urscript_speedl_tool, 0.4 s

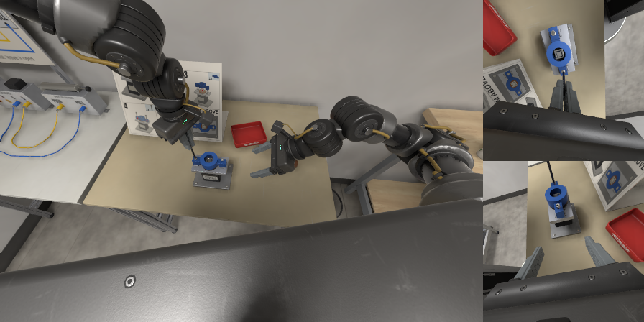R 46 474 279, -73 68 8, 11 0 99, 80. L -155 408 303, 0 100 0, -54 0 -84, 5. Base. Head -8 59. Camera 1466, 0 86 51, 100 0 0

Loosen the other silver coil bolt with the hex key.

speedl(in_tool([0.000, 0.000, 0.000, 0.00, 0.00, 0.00]), a=5) # right
rq_move(69) # right
speedl(in_tool([-0.001, -0.001, 0.011, 0.00, 0.00, -0.09]), a=5) # left
rq_move(255) # left
set_base([0.000, 0.000, 0.000])
set_head([0.00, 0.00])
